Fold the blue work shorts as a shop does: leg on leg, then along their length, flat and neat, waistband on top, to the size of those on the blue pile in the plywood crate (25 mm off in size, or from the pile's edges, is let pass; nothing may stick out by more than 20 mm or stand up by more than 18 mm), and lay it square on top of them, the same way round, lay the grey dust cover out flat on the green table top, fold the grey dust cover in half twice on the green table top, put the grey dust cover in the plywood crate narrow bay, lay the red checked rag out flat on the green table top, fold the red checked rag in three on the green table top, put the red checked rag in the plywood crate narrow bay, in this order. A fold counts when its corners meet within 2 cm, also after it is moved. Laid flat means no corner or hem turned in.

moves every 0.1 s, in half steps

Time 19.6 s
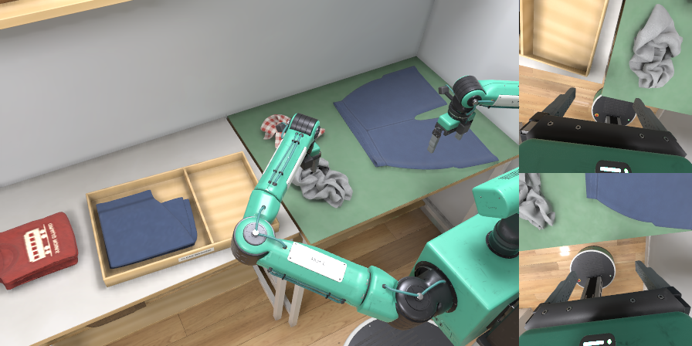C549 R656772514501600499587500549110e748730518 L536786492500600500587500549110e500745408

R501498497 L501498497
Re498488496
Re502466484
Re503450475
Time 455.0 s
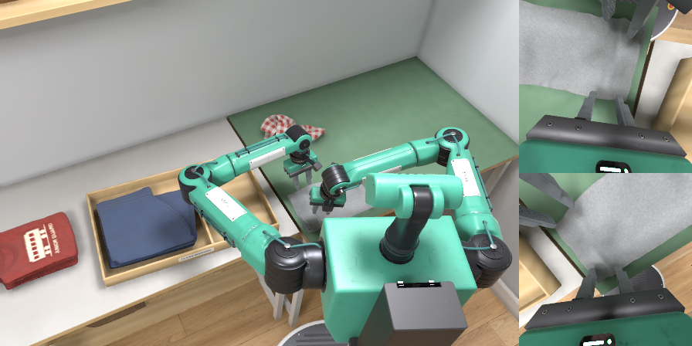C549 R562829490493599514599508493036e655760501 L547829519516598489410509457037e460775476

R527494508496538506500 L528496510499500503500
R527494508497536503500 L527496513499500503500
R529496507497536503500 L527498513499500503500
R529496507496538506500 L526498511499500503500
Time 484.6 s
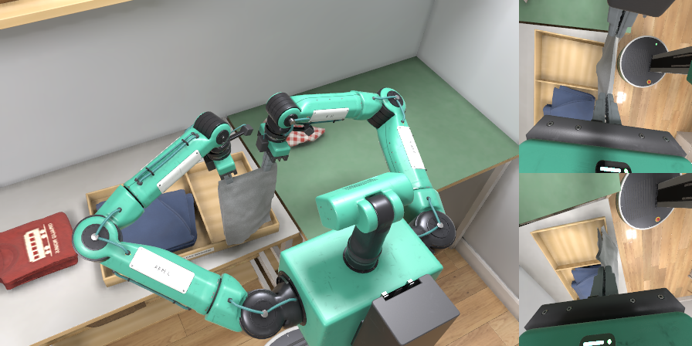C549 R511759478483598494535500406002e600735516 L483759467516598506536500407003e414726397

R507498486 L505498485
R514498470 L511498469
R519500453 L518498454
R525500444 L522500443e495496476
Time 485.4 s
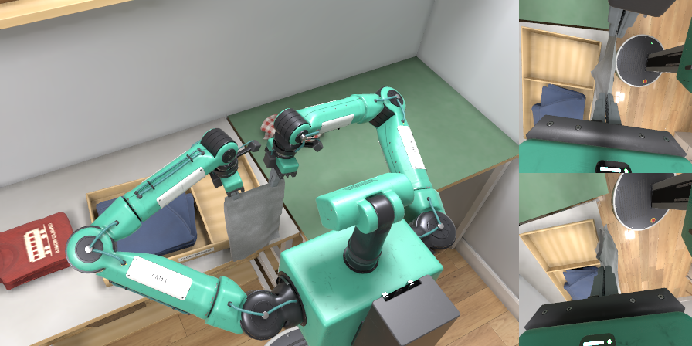C549 R516760465483598494535501406002e599733516 L488760454516598507536501407003e412726391

R504542500 L501542497
R503546503 L501546502
R497534514 L496534512
R493520529 L490520528
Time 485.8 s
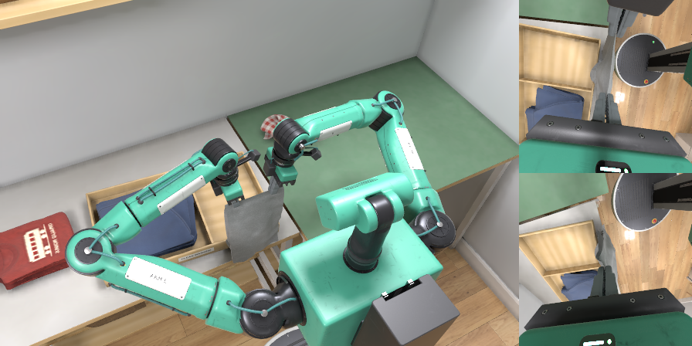C549 R516769465483598494535500407002e600739517 L488769454516598506536500407003e411731391

R487512547 L484510545e505504522
R482510557 L480510556e507504527
R481512558 L481510558e508504529
R483514553 L481514553
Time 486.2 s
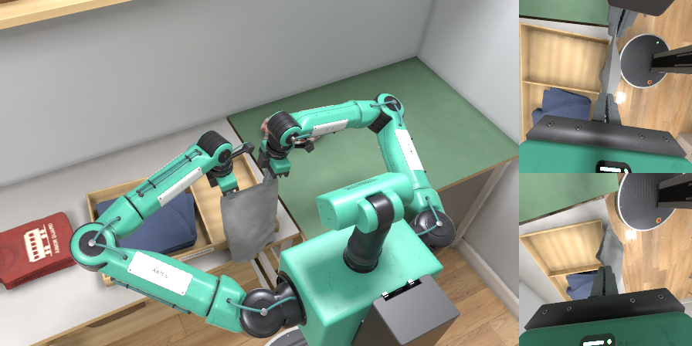C549 R511772476483598494536500407002e601742518 L484773465517598506536500407003e412732396

R485518547 L482518546
R486522545 L485524543
R488528544 L486528540
R489530541 L486530540
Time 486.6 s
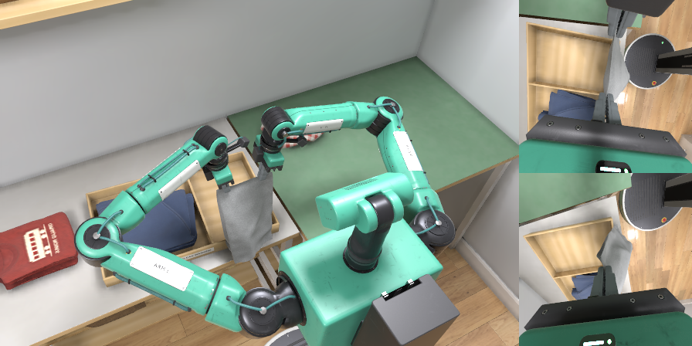C549 R508777485483598494536500407002e602746519 L481777474516598506536500407003e412734401

R488532540 L486530538
R488532540 L486532538
R488532540 L487532538e508510525
R488534540499500498500 L487532538498500501500
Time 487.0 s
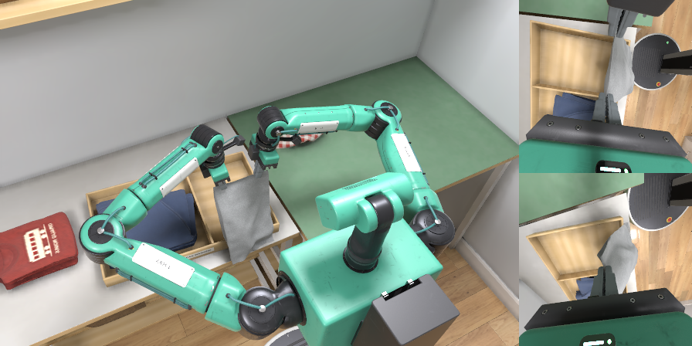C549 R505784492483598494536500407002e602750519 L477784482516598506536500407003e413737405

R487534538 L487532536
R489534537497500499500 L487536536
R489536535 L489536535499500498500
R489536537 L489536535
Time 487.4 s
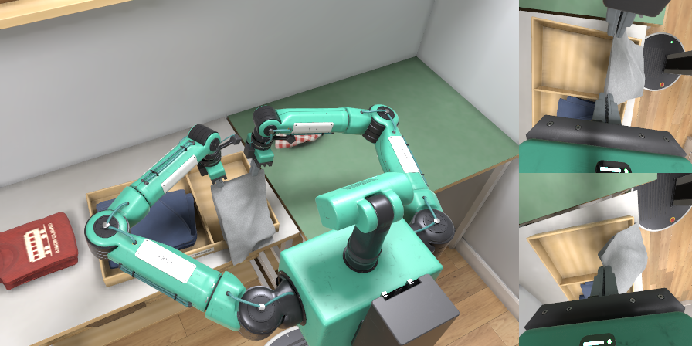C549 R503790499484598492536498407002e601754519 L475790488517598505535499406003e415741409

R490536534500500500500 L488536533498500501500
R490536534 L488536533
R490536534497500499500 L490536532498498501500
R490536534 L490536532e514512529
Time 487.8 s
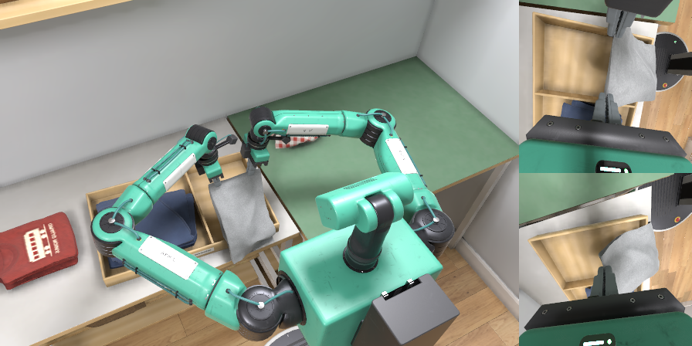C549 R500799507485598491536497407002e600759519 L472799496517598503536497407003e416745414

R490536532 L488536533498500501500
R490536532500500500500 L488534533497500499500
R490536534 L490536532
R489536535497500499500 L490536532
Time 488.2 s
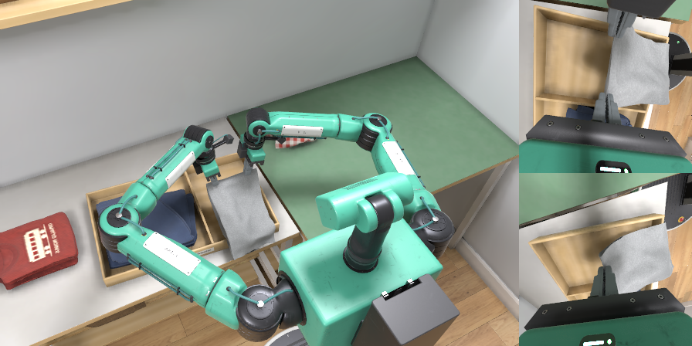C549 R497807514485598489536495407002e598763519 L469807503518598501536495407003e419748419

R489534535 L490534532498500501500
R490532532497500499500 L488532533497500499500
R490532532497500499500 L490532532497500499500
R490534532497500499500 L490534532497500499500
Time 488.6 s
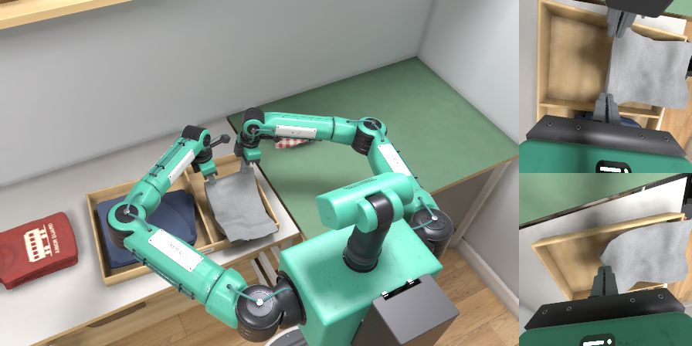C549 R494814521486598487536493407002e594766518 L467814510519598500535493407003e422753425

R490534534497500499500 L490534532497500499500
R490532532497500499500 L488532533496500500500e527516534
R488532533497500499500e470510491 L488532533
R490532534497500499500e468512490 L488530533497498499500
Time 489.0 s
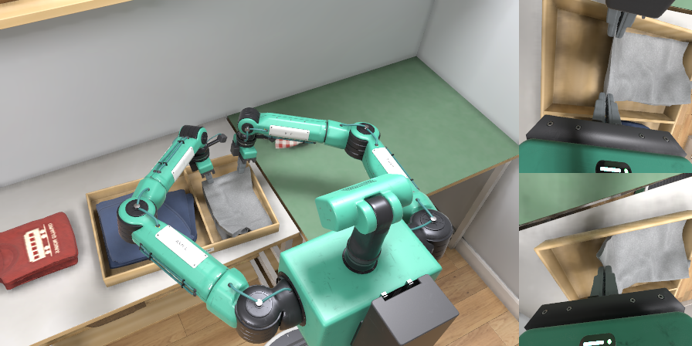C549 R491822528487598484536490407002e589770516 L464822518520598497535490407003e426756431

R490528532497500499500e467510488 L490530532497498499500
R490534532497500499500 L490534532497500499500
R489528531497500499500 L489528531498500501500
R491526525497500499500 L491524525498500501500
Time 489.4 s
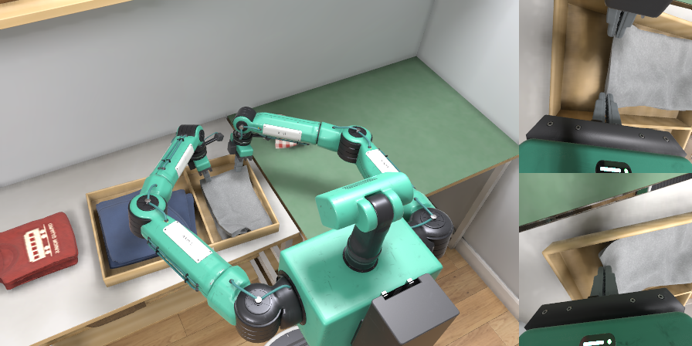C549 R489828535488598482536488407002e583772514 L461828524521598495535488407003e432760437

R494518518 L494518518498500501500
R498510512 L496510512
R500504506500500500500 L500504504
hold
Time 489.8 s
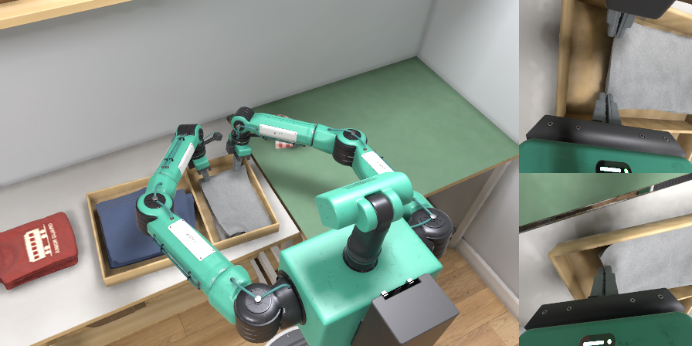C549 R488832539488597481536486408002e580773513 L460832528521598494535487407003e435763440

hold
hold
L502498499
hold
